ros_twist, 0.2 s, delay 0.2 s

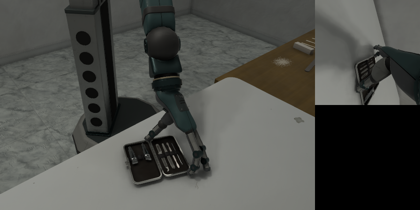R 274 -704 6, -33 -27 -91, 76 -65 -9, 96, tips 9 -6 124, 27 144 97, 2 125 114. Camera 276 -1113 451, -5 79 -61, 100 8 3

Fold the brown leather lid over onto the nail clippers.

twist: {linear: {x: 0.002, y: 0.020, z: -0.004}, angular: {x: -0.13, y: 0.11, z: 0.16}}
gripper: {position: 0.096}
thumb: {thumb_x: 0.000, thumb_y: 0.000, thumb_z: 0.000}
index: {index_x: 0.000, index_y: 0.000, index_z: 0.000}
middle: {middle_x: 0.000, middle_y: 0.000, middle_z: 0.000}
